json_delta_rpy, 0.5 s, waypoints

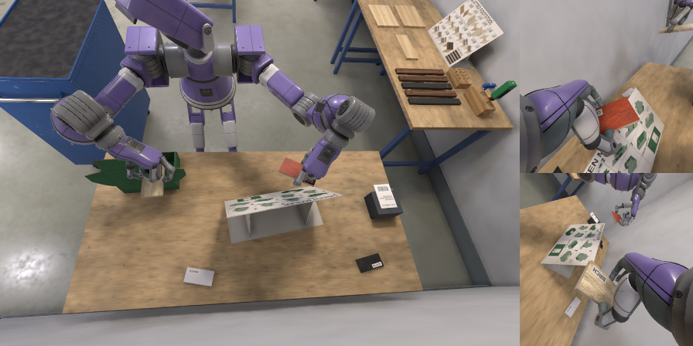R 571 -132 441, 40 -7 -91, 17 99 0, 32, tips 16 16 108, 15 80 112, 7 44 63, -10 42 56. L 571 279 419, -14 -22 -97, -85 52 1, 31, tips 16 -16 108, 16 -80 111, 6 -45 63, -10 -43 55. Base. Camera 864 74 1039, -43 13 -89, 13 99 8

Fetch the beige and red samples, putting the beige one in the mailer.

{"right": {"position": {"x": 0.8, "y": 0.0, "z": -0.1}, "rotation": {"roll": 0.3, "pitch": -0.2, "yaw": 0.5}, "grip": 0.18, "thumb": {"thumb_x": -0.3, "thumb_y": 9.8, "thumb_z": -1.6}, "index": {"index_x": 1.9, "index_y": -10.7, "index_z": -1.9}, "middle": {"middle_x": 0.0, "middle_y": 0.0, "middle_z": -0.1}, "ring": {"ring_x": 0.0, "ring_y": 0.0, "ring_z": -0.1}}, "left": {"position": {"x": 1.0, "y": -0.2, "z": -0.3}, "rotation": {"roll": -0.3, "pitch": 0.1, "yaw": 0.0}, "grip": 0.17, "thumb": {"thumb_x": 0.6, "thumb_y": -9.9, "thumb_z": -2.5}, "index": {"index_x": 1.3, "index_y": 10.6, "index_z": -2.3}, "ring": {"ring_x": 0.0, "ring_y": 0.0, "ring_z": -0.1}}, "base": {"forward": -69.1, "left": -84.7, "turn_left": 0.0}}
